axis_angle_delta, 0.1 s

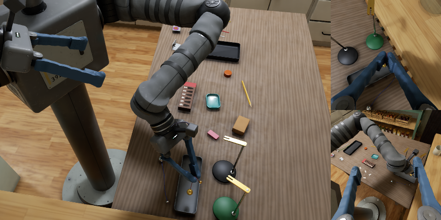R 344 -61 482, 39 76 -52, 91 -41 9, 124. L 597 9 157, 65 -5 -75, -7 -100 0, 0. Camera 761 -295 885, -41 46 -79, 76 65 0

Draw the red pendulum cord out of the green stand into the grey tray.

right position: 0.0 0.0 0.0
left position: -0.8 -0.9 -2.7; rotation: 0.02 0.26 -0.97 5.5
